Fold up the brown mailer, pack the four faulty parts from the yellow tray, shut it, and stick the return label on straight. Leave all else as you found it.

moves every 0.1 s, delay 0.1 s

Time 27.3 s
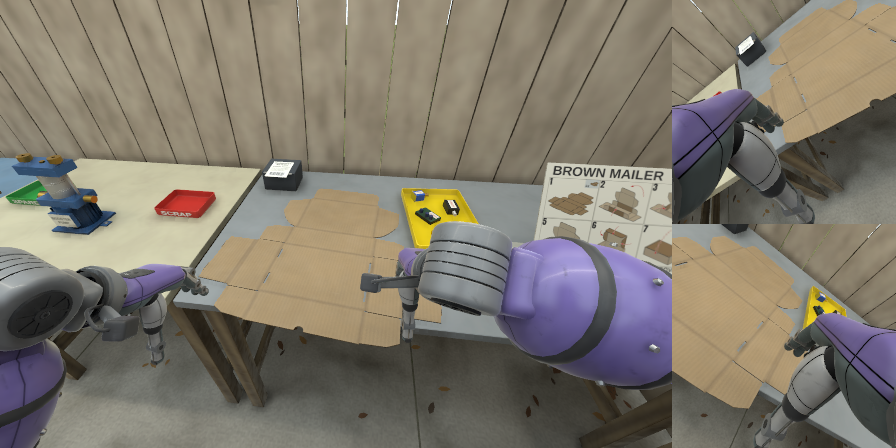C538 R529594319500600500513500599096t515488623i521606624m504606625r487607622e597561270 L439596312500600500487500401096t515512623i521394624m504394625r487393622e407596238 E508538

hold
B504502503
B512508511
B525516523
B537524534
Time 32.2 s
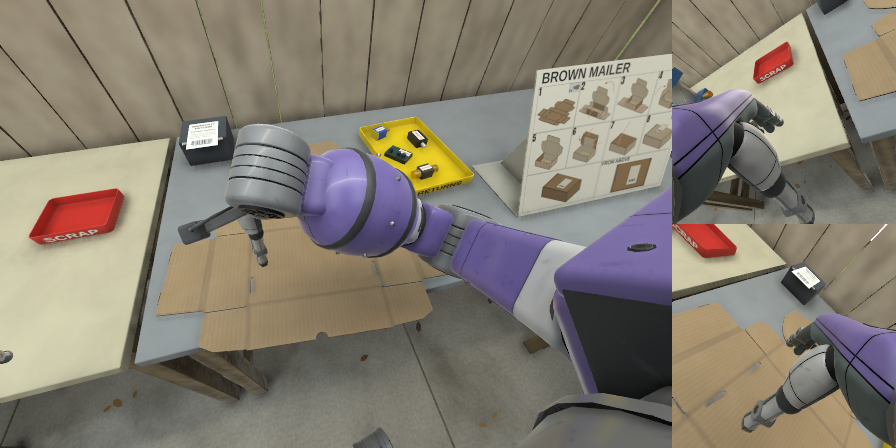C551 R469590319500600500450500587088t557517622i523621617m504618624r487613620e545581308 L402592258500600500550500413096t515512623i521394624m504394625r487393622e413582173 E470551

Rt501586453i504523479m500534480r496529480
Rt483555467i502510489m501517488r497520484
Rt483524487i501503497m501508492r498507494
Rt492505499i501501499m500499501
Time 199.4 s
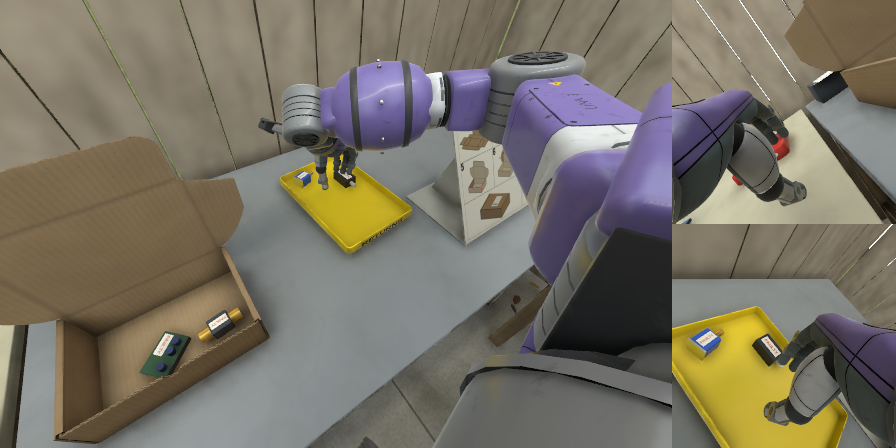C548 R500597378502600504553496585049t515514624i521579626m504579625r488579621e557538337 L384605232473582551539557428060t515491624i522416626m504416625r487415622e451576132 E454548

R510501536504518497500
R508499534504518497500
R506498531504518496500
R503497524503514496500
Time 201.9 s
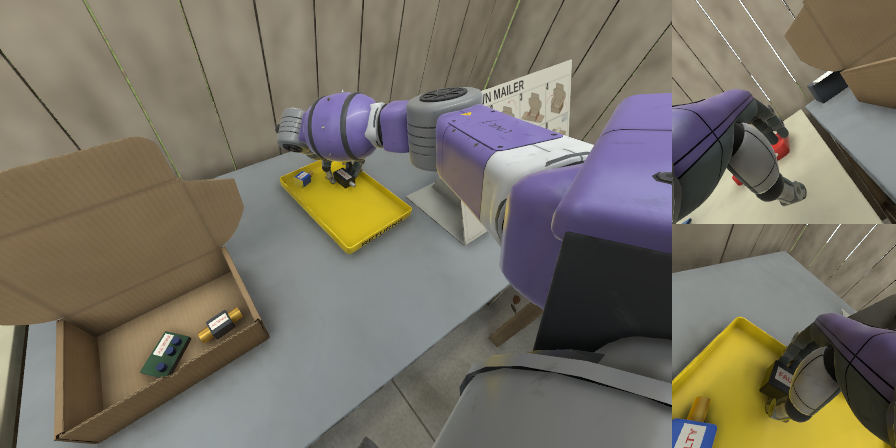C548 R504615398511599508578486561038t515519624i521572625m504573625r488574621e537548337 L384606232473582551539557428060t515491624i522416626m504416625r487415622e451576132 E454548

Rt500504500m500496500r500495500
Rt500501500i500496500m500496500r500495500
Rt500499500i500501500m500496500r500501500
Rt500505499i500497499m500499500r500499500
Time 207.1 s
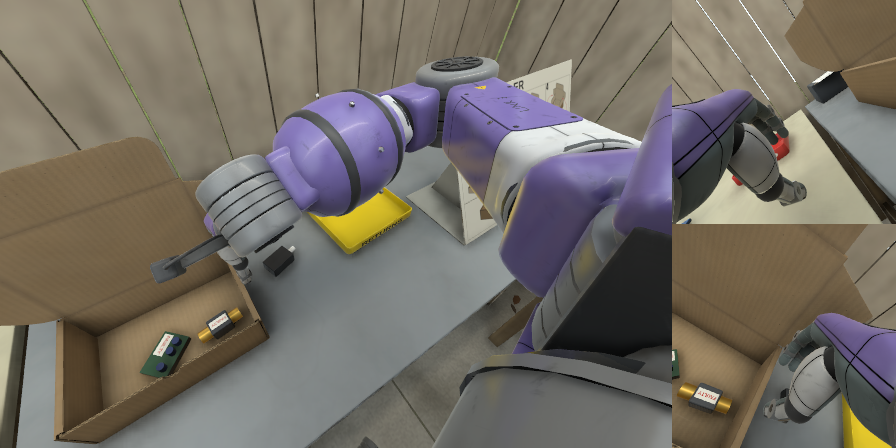C548 R465592313496600497438500578057t515511625i521583626m504583625r487582622e545538338 L384606232473582551539557428060t515491624i522416626m504416625r487415622e451575132 E454548

R522513522503484498500e547495493
R519515521503485498500
R516517520502488498500
R511522519501493499500
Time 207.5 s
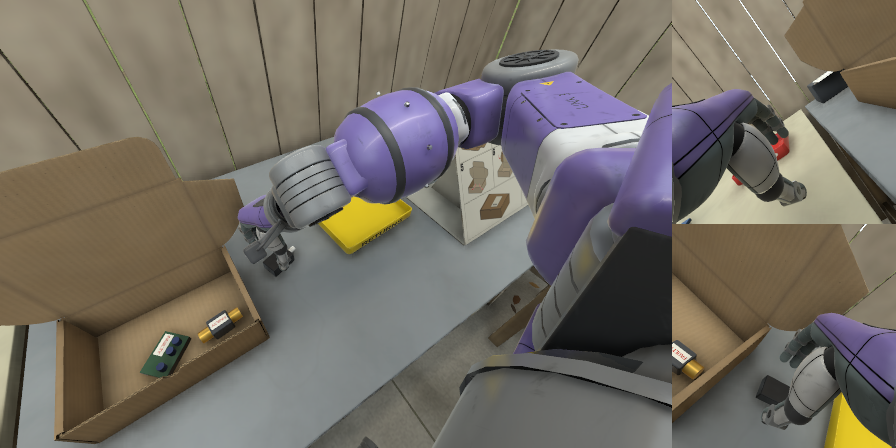C548 R473598322500600500423500563061t515509625i521584626m504585625r487586622e562537335 L384606232473582551539557428060t515491624i522416626m504416625r487415622e451575132 E454548

R506522515
R502514509
hold
hold
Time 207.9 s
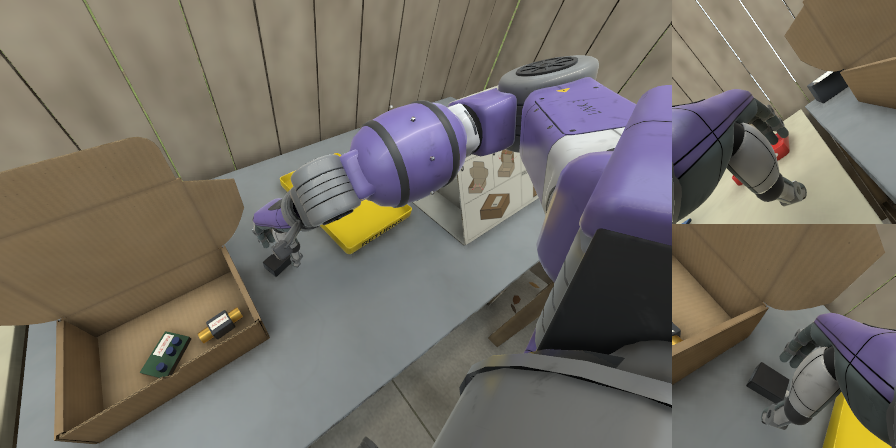C548 R474604326500600500421500562061t515509625i521584626m504585625r487586622e565538334 L384606232473582551539557428060t515491624i522416626m504416625r487415622e451576132 E454548

hold
hold
R493510503
R487521506
R488525506
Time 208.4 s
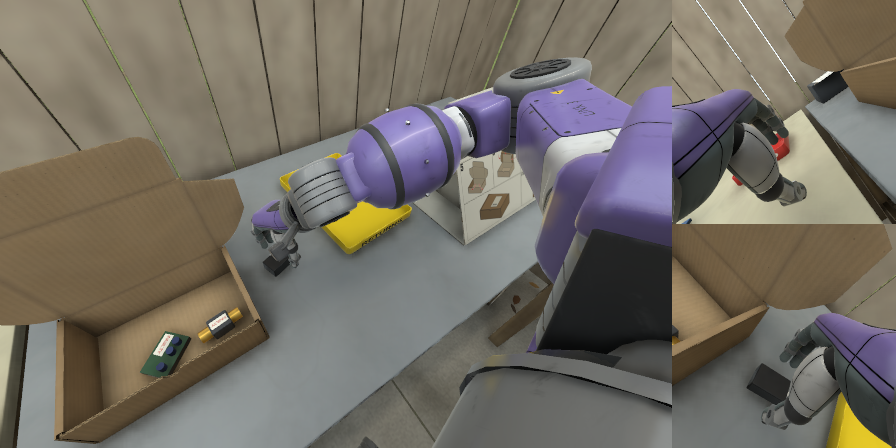C548 R472608328500600500422500562061t515509625i521584626m504585625r487586622e561540335 L384606232473582551539557428060t515491624i522416626m504416625r487415622e451576132 E454548

R493522504
R497519502
R499515501500500500500
R500509500
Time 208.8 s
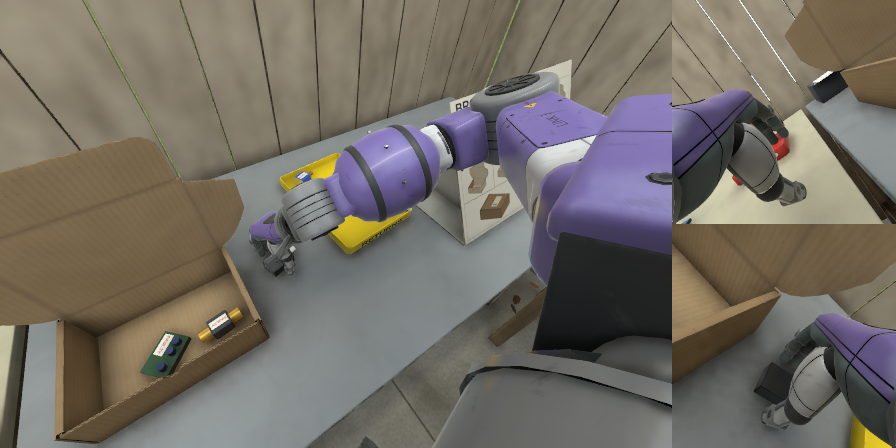C548 R470616329500600500422500562061t515509625i521584626m504585625r487586622e558544335 L384606232473582551539557428060t515491624i522416626m504416625r487415622e451576132 E454548

R500503500
hold
R500500500
Rt500503500i500498500m500497500r500498500
Rt500505500i500496500m500495500r500495500
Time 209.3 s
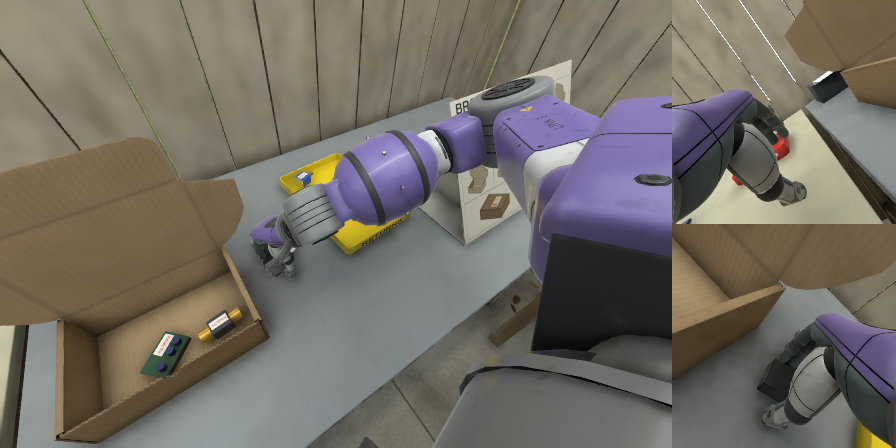C548 R470617329500600500422500562060t515509625i521584626m504584625r487585622e558545335 L384606232473582551539557428060t515491624i522416626m504416625r487415622e451576132 E454548

Rt500505500
Rt500504500i500495500m500495500r500495500
Rt500504500i500495500m500495500r500495500
Rt500504500i500495500m500495500r500495500
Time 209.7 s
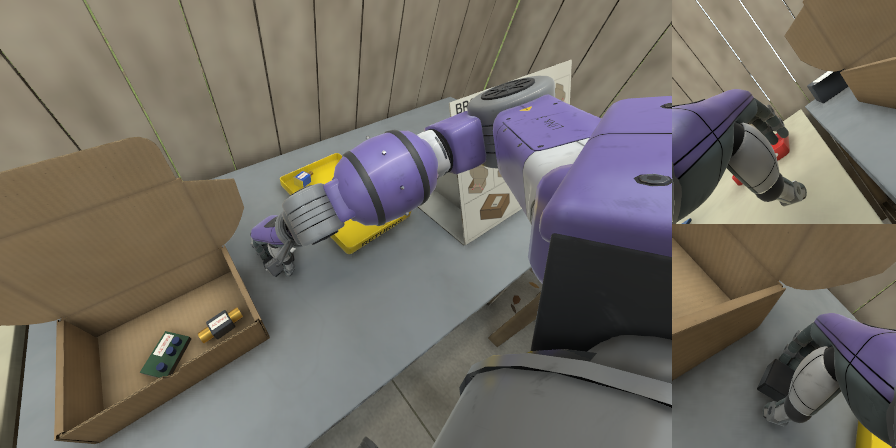C548 R470617329500600500422500562048t515515625i521578626m504578625r487579622e558545335 L384606232473582551539557428060t515491624i522416626m504416625r487415622e451576132 E454548

Rt500504500i500494500m500495500r500494500
Rt500504500i500494500m500495500r500494500
Rt500504500i500494500m500495500r500494500
Rt500505500i500494500m500495500r500494500
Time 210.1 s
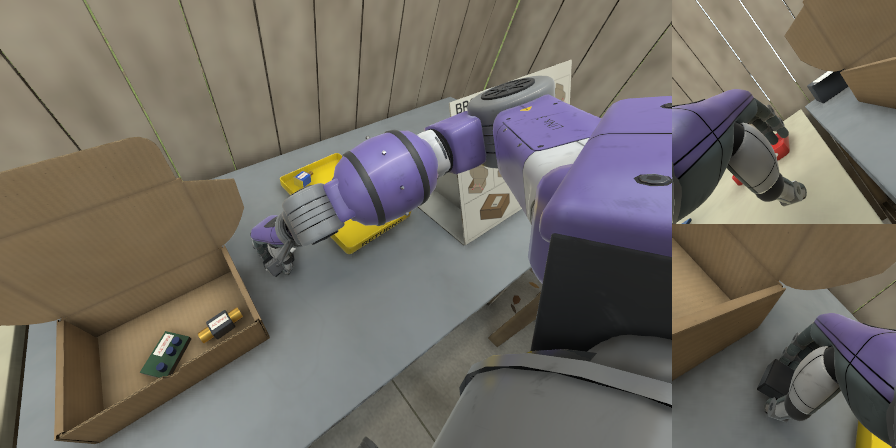C548 R470617329500600500421500562037t515520625i521571626m504572625r487572622e558545335 L384606232473582551539557428060t515491624i522416626m504416625r487415622e451576132 E454548

Rt500505500i500494500m500495500r500494500
Rt500501499i500498499m500495500r500494499
Rt500507499i500495499m500499500r500498499
Rt501520495i500490497m500497498r500497499
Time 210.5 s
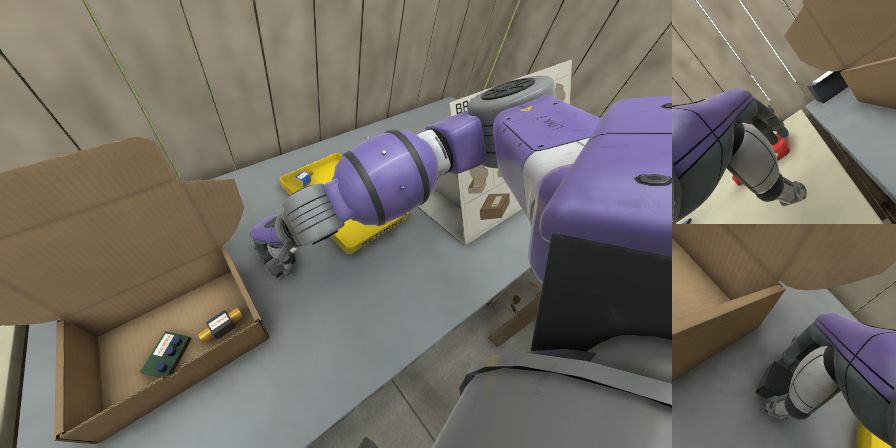C548 R470617329500600500421500562033t516519625i521568625m504567626r487567622e558545335 L384606232473582551539557428060t515491624i522416626m504416625r487415622e451576132 E454548

Rt502532490i500484495m500495497r501497499
Rt502534489i499482494m500492497r501496499
R500499500i499481494
R500493500e500495501
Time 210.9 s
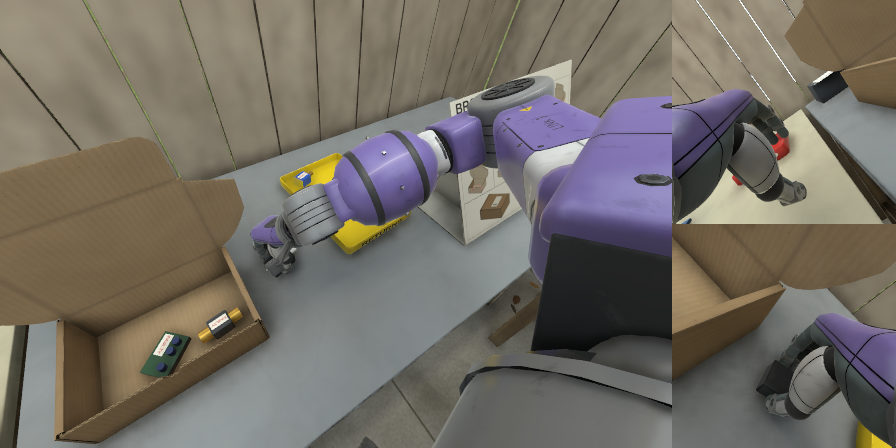C548 R470617329500600500421500562030t516523624i521568625m504568625r488567622e558545335 L384606232473582551539557428060t515491624i522416626m504416625r487415622e451576132 E454548

R500486500e502490502
R503478497t501532489
R507473493
R510469488
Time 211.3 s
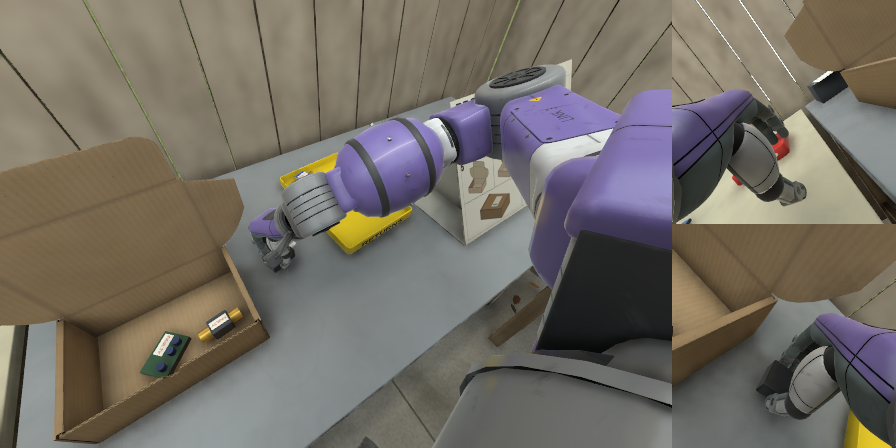C548 R471609327500600500422500562030t516523624i521568625m504568625r488567622e561540335 L384606232473582551539557428060t515491624i522416626m504416625r487415622e451576132 E454548

R512470485
R508481490
R503493496
hold
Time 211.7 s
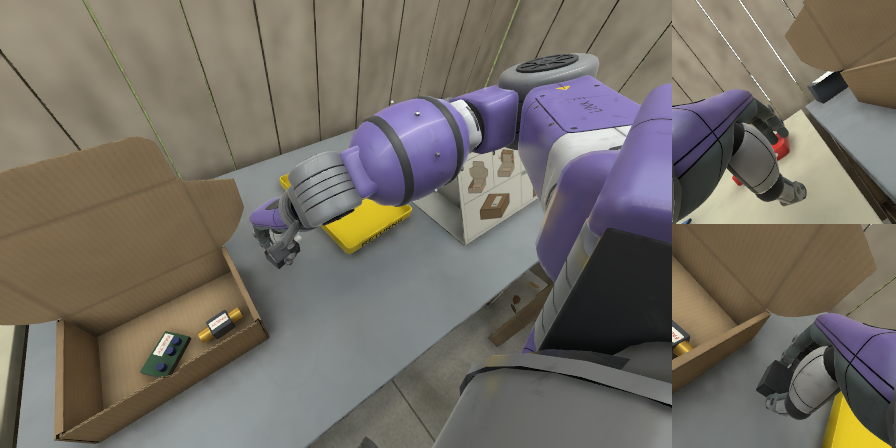C548 R474600323500600500422500562030t516523624i521568625m504568625r488567622e564538334 L384606232473582551539557428060t515491624i522416626m504416625r487415622e451576132 E454548

hold
R493496493499492500500
R487491486499484500500
R484487483499481500500
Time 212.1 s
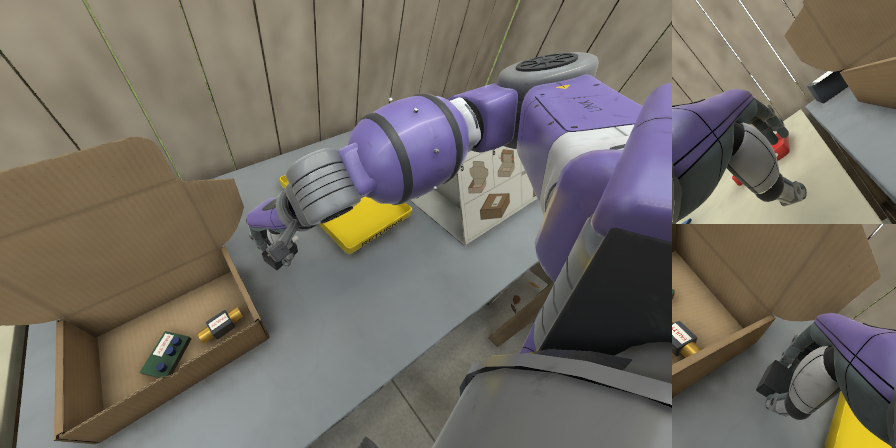C548 R472599321500600499415500553030t516523624i521568625m504568625r488567622e563537335 L384606232473582551539557428060t515491624i522416626m504416625r487415622e451576132 E454548

R484486484499481500500
R483487485500481500500e486493504
R481488486500481500500e484492505
R478491486500481500500e479495505
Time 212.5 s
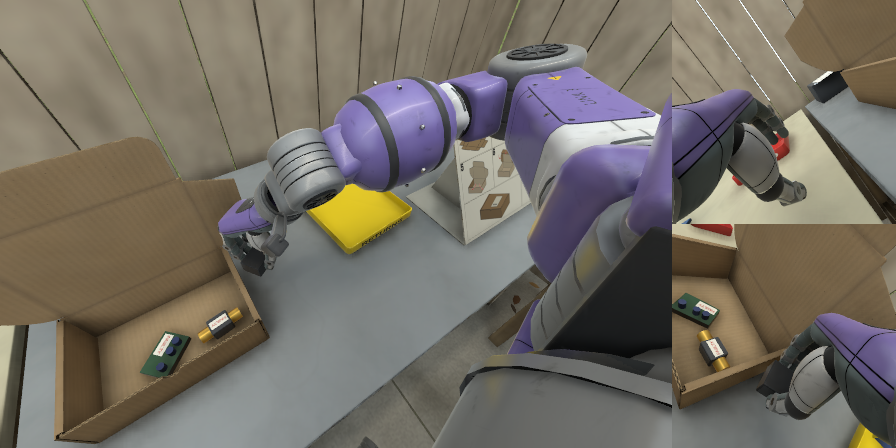C548 R465593314501600499404501528030t516523624i521568625m504568625r488567622e557535337 L384606232473582551539557428060t515491624i522416626m504416625r487415622e451576132 E454548

R475495486501481500500t500531489e477497506
R473499486501481501500e473498505
R472501486500481501500
R472502487500481501500
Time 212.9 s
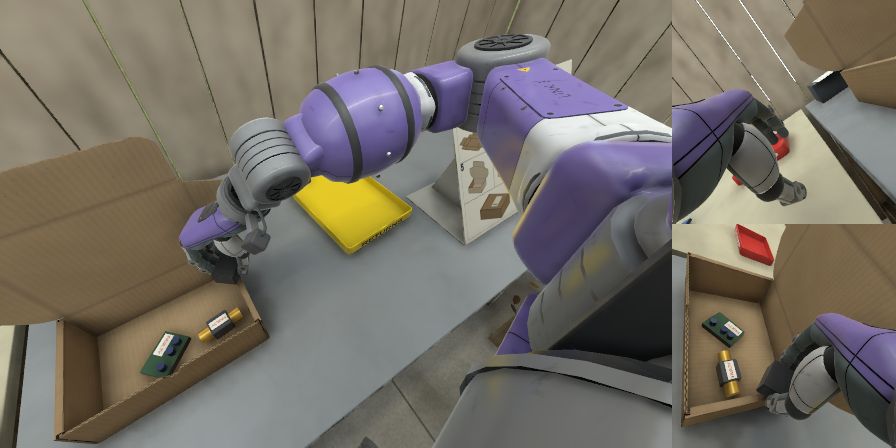C548 R454592308500600500400500500030t516523624i521568625m504568625r488567622e546534339 L384606232473582551539557428060t515491624i522416626m504416625r487415622e451576132 E454548

R472502487501481501500
R471501488501481501500
R471501490500482500500
R475506493499485500500
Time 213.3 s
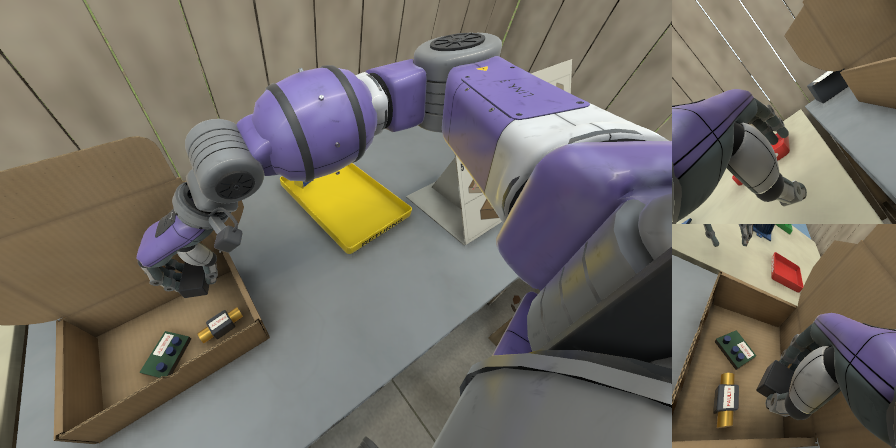C548 R442593303500600501404500474030t516523624i521568625m504568625r488567622e533534339 L384606232473582551539557428060t515491624i522416626m504416625r487415622e451576132 E454548

R481513496499488500500
R490526498500493500500e485510497
R496535500e492514497
R500540500500500500500e496518497
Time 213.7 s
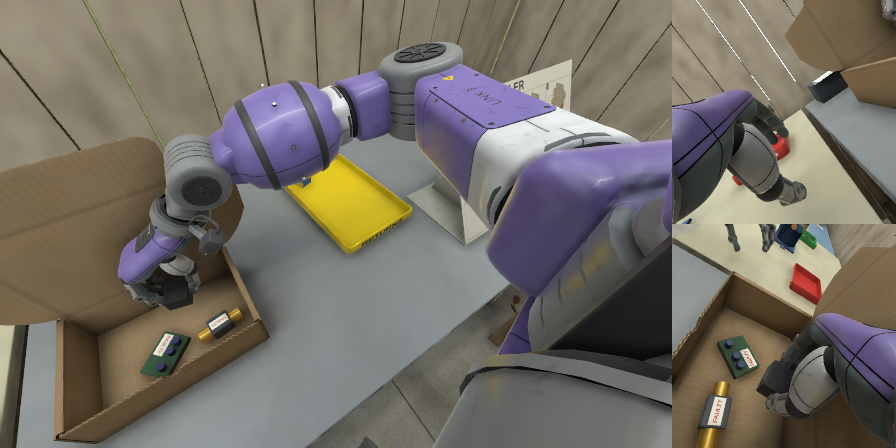C548 R436603302500600500407500463030t516523624i521568625m504568625r488567622e526538338 L384606232473582551539557428060t515491624i522416626m504416625r487415622e451576132 E454548

R501539501
R500529500
R500518500
R500509500
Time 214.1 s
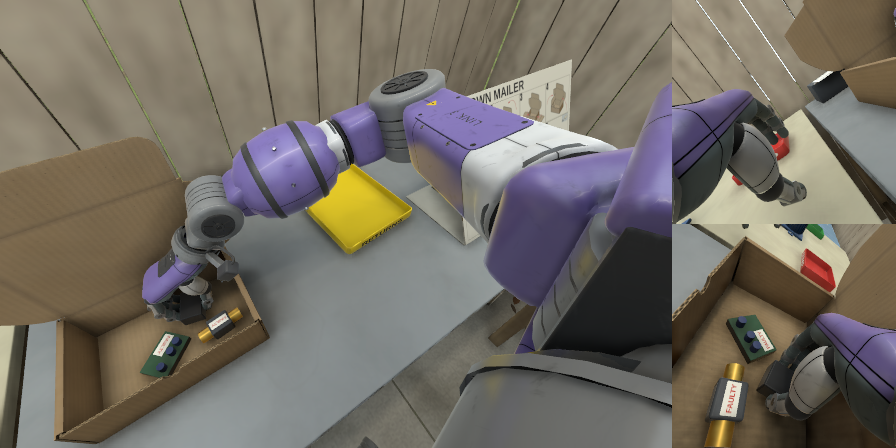C548 R436615302500600500407500463030t516523624i521568625m504568625r488567622e525544336 L384606232473582551539557428060t515491624i522416626m504416625r487415622e451576132 E454548

hold
hold
Rt499524493i500485496m501494498r500496499
Rt499508498i500495499m500498499r500499500
Rt500499500i500501500m500501500r500501500
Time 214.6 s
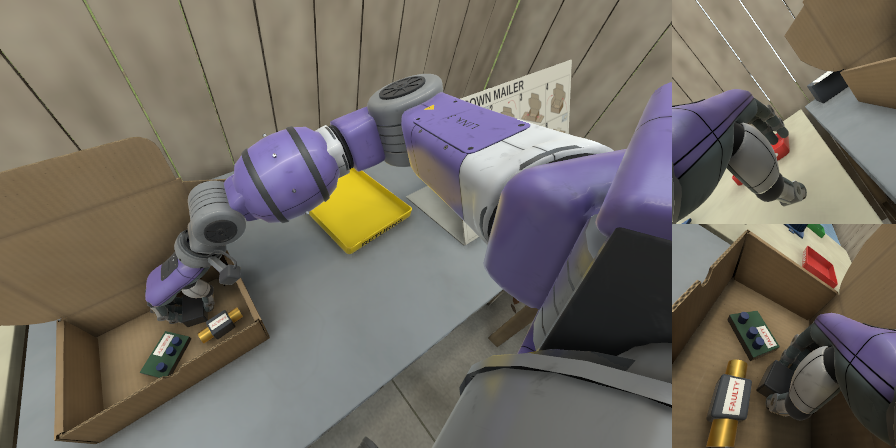C548 R436616302500600500407500463030t516522624i521568626m504568625r487567622e525545336 L384606232473582551539557428060t515491624i522416626m504416625r487415622e451576132 E454548

Rt500499500r500501500
Rt500499500i500502500m500502500r500502500
Rt500499500i500502500m500503500r500503500
Rt500496500i500506500m500506500r500507500
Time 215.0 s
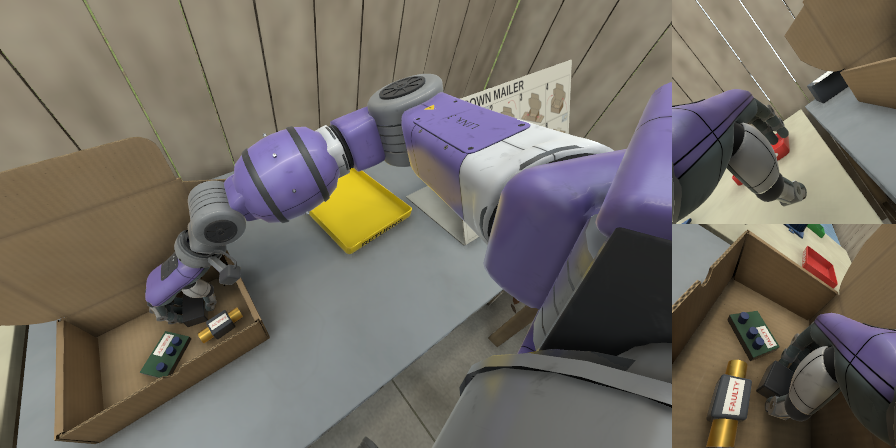C548 R436616302500600500407500463036t516520624i521570626m504571625r487570622e525545336 L384606232473582551539557428060t515491624i522416626m504416625r487415622e451576132 E454548

Rt500494500i500508500m500508500r500509500
Rt499496500
hold
hold
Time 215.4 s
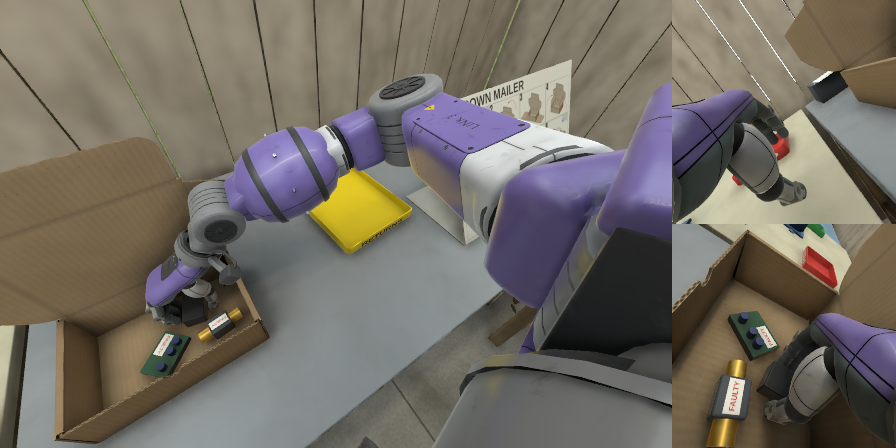C548 R436616302500600500407500463049t515515624i521578626m504578625r487579622e525545336 L384606232473582551539557428060t515491624i522416626m504416625r487415622e451576132 E454548

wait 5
R500498500
R500487500
R502475500
R508464502500501500500
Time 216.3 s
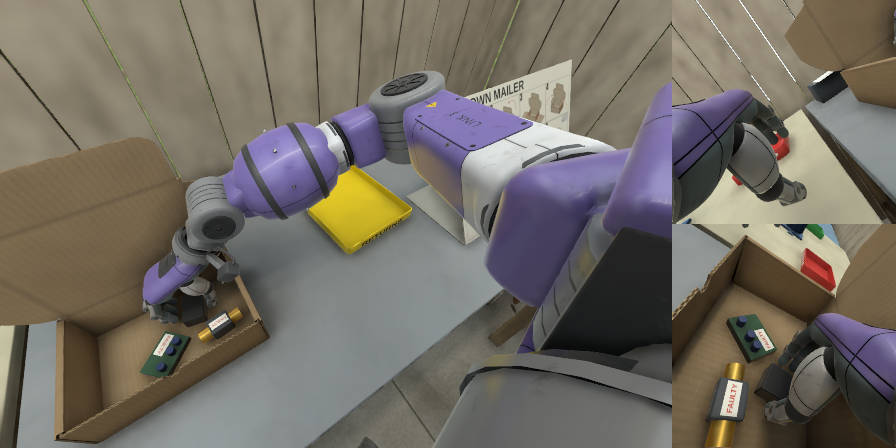C548 R437611302500600500407500463049t515515624i521578626m504578625r487579622e526542337 L384606232473582551539557428060t515491624i522416626m504416625r487415622e451576132 E454548

R517459503501502500500e520476506
R530463507502504500500
R541471511502507499500
R547481517502509500500
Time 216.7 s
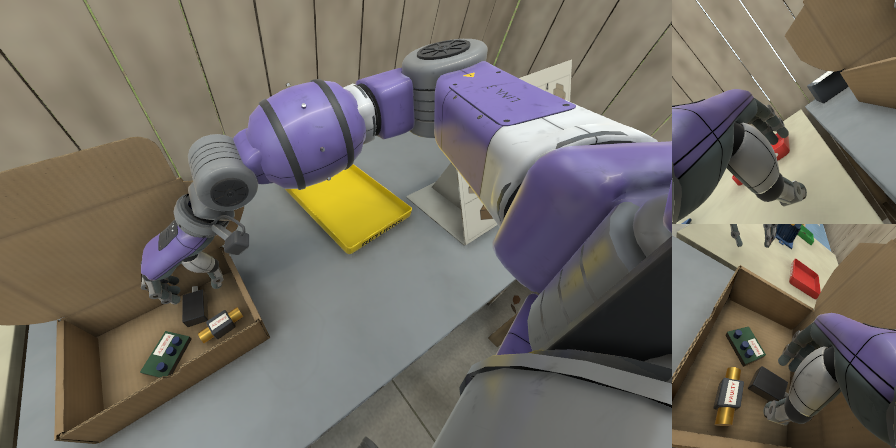C548 R448596305500600502405501469049t515515624i521578626m504578625r487579622e539534339 L384606232473582551539557428060t515491624i522416626m504416625r487415622e451575132 E454548

R547489521502510501500
R547498527503511502500
R543505530503512502500
R539511535504514503500
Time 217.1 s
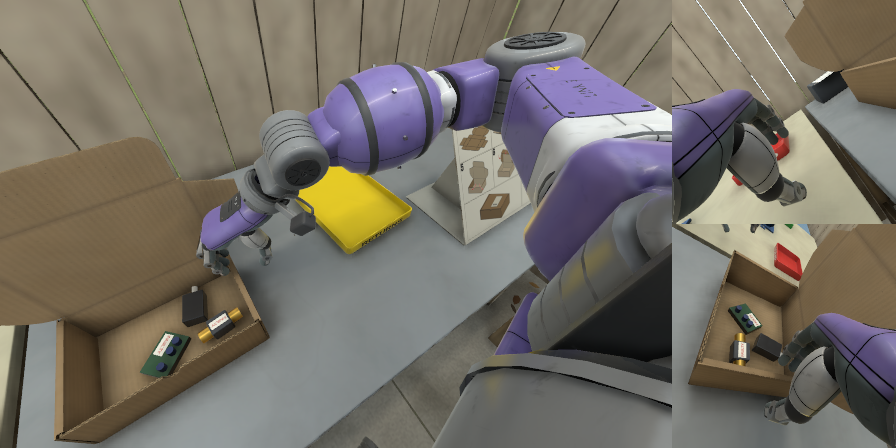C548 R467594316498600506401499484049t515515624i521578626m504578625r487579622e563533335 L384606232473582551539557428060t515491624i522416626m504416625r487415622e451575132 E454548

R534514540504516503500
R526513544504516503500
R521511549504517503500
R515507550503516503500
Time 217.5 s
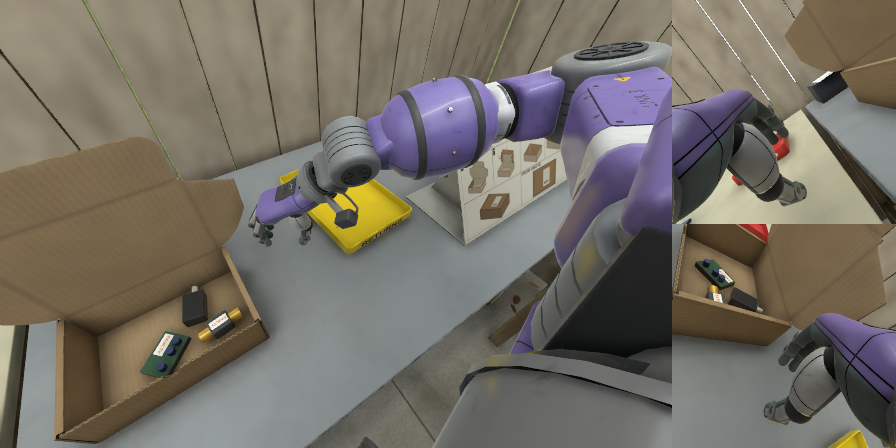C548 R479599334495599513400494507049t515515624i521578626m504578625r487579622e577533329 L384606232473582551539557428060t515491624i522416626m504416625r487415622e451575132 E454548

R511504552503516503500
R506499554503516503500
R503496554502515502500e494497504
R501494553502514501500e490496506
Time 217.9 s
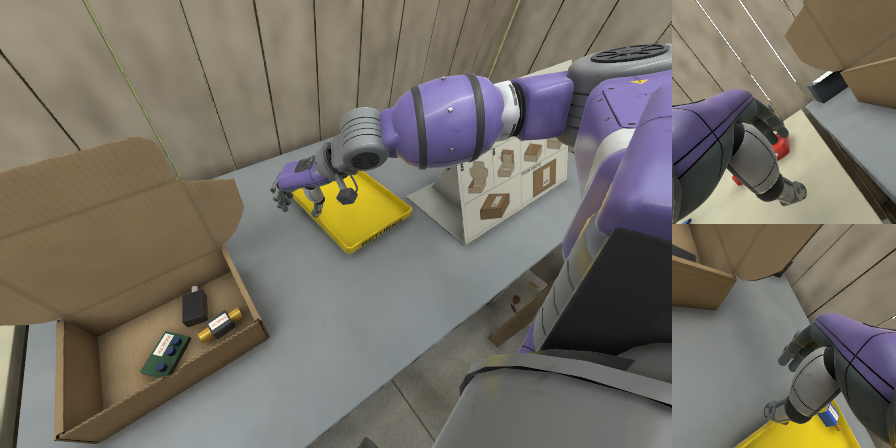C548 R482599356495598517405490529049t515515624i521578626m504578625r487579622e578533328 L384606232473582551539557428060t515491624i522416626m504416625r487415622e451576132 E454548

R499492553502514501500
R498493554502514501500
R497495554502513501500
R497498553502512501500
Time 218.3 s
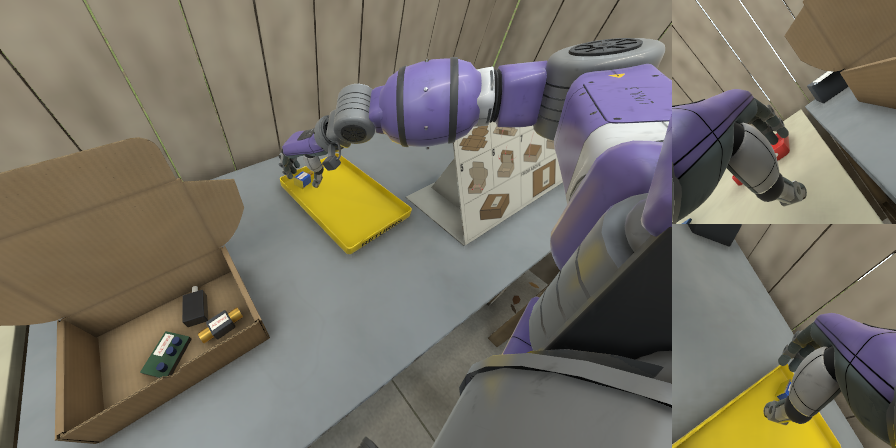C548 R481597379497598520413488547049t515515624i521578626m504578625r487579622e572533332 L384606232473582551539557428060t515491624i522416626m504416625r487415622e451576132 E454548

R498500550502512500500
R499501532502508500500
R499500512
hold
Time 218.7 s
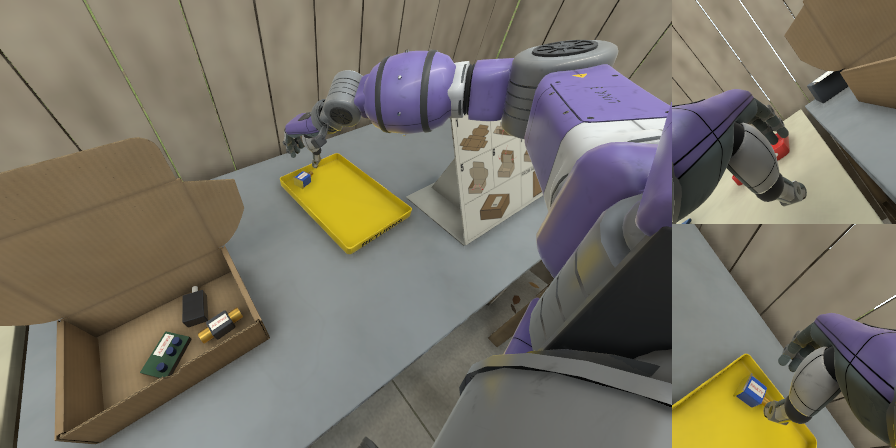C548 R481597393499598522418487556049t515515624i521578626m504578625r487579622e565534334 L384606232473582551539557428060t515491624i522416626m504416625r487415622e451576132 E454548

hold
R496514499507501498500t500502500i500499500r500499500
R493527499514502496500m500499500
R492534498514501496500t500501500
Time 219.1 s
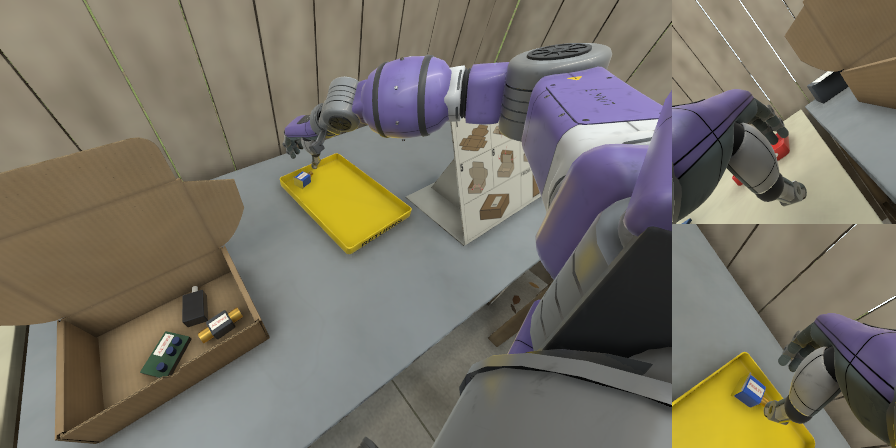C548 R480602393502595531419484556047t515516624i521578626m504578625r487578622e563537335 L384606232473582551539557428060t515491624i522416626m504416625r487415622e451576132 E454548

R494530499510500498500e489514502
R498523500505500499500
R500517499
R500512499
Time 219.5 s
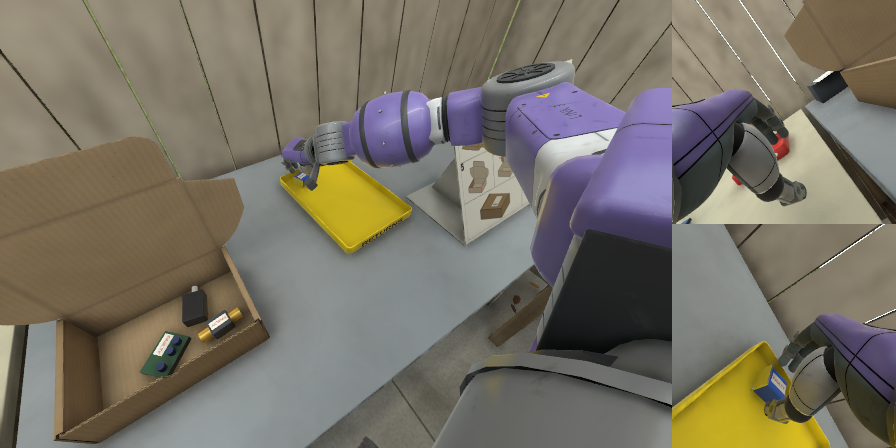C548 R479612393504592539419480555046t515516624i521577626m504578625r487578622e560541335 L384606232473582551539557428060t515491624i522416626m504416625r487415622e451575132 E454548

R500510500499500500500
R502507500495501500500
R504504499491502500500
R505502498489502500500
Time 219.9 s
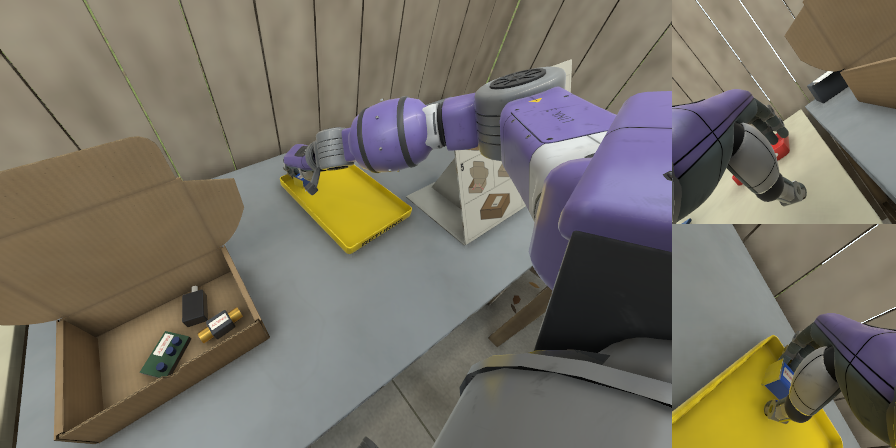C548 R479615392504594533419484557046t515516624i521578626m504578625r487578622e559541335 L384606232473582551539557428060t515491624i522416626m504416625r487415622e451576132 E454548

R505502498489502500500
R503501499493501500500
hold
hold
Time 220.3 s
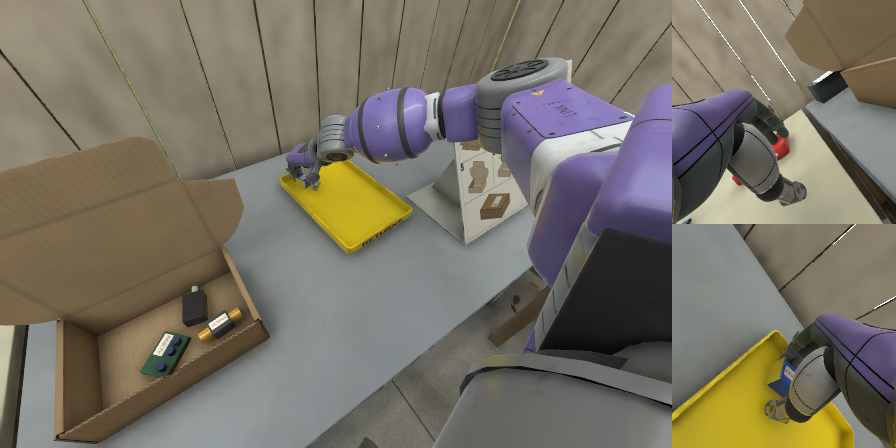C548 R480615392505597523420490559046t515517624i521577626m504578625r487578622e559540336 L384606232473582551539557428060t515491624i522416626m504416625r487415622e451575132 E454548

hold
Rt500504500i500494500m500495500r500494500
hold
Rt500505500i500494500r500494500
Rt500504500i500493500m500495500r500494499
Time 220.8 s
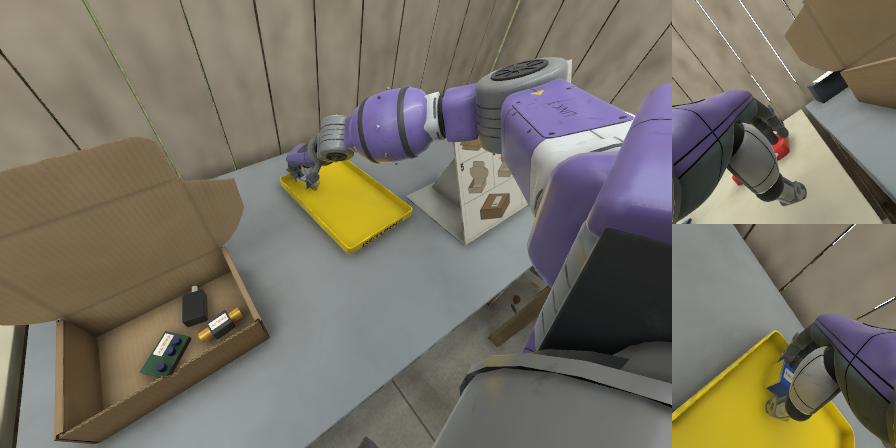C548 R480615392505597523420490559037t515520624i521572626m504573625r487572622e559540336 L384606232473582551539557428060t515491624i522416626m504416625r487415622e451575132 E454548

Rt500504500i500494500r500494500
Rt500504500i500493499m500496500r500494500
Rt500504500i500493499m500495500r500495500
Rt501500500i500499500r500494500
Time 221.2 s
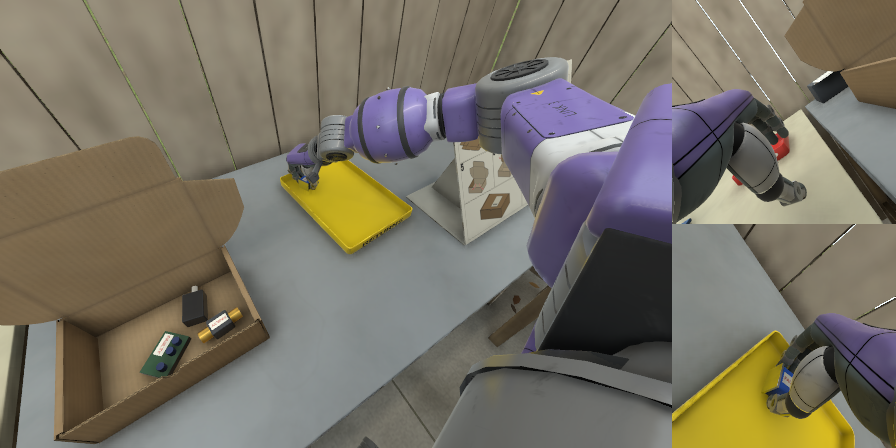C548 R480615392505597523420490559028t515523625i521565625m504568625r487566622e559540336 L384606232473582551539557428060t515491624i522416626m504416625r487415622e451575132 E454548

Rm500495500r500499500
Rm500495500
Rt500503500i500498500m500501500r500498499
Rt500515497i500492498m500498499
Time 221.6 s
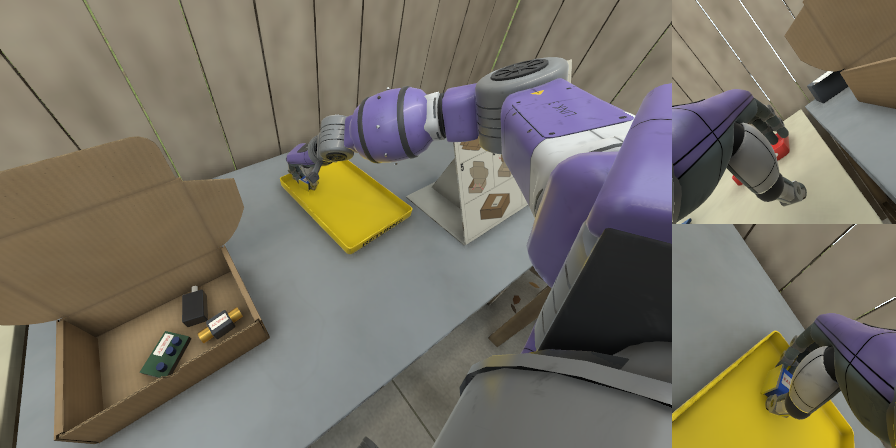C548 R480615392505597523420490559028t516522625i521565626m504565626r487564622e559540336 L384606232473582551539557428060t515491624i522416626m504416625r487415622e451575132 E454548

Rt502526492i499486495m500495497r501496499
Rt503533488i499482493m500491496r501495498
R500497500
R500492500t502531489i499481493m501490497
R500485500t500524493i500485495m501493498r500497499
